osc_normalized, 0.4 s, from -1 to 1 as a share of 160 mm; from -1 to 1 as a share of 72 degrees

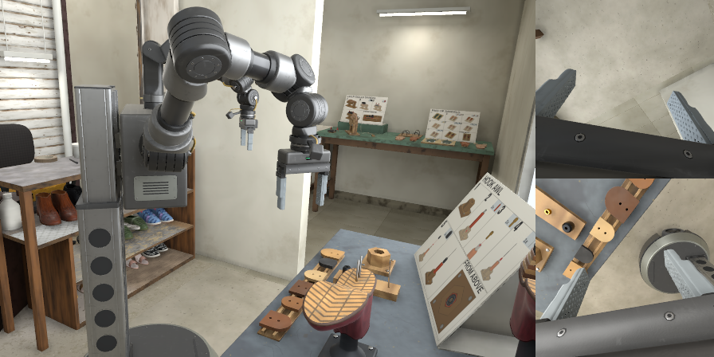R 358 -488 1009, 0 0 -100, -99 -12 0, 90. L 446 385 988, 0 0 -100, 0 100 0, 110. Base. Camera 24 -1283 1281, 29 92 -25, 96 -29 4

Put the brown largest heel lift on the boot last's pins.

[-0.036, -0.216, -0.206, 0.005, 0.000, 0.394, -0.64, 0.000, 0.000, 0.000, 0.000, 0.000, 0.000, -1.00, 0.000, 0.000, 0.000]
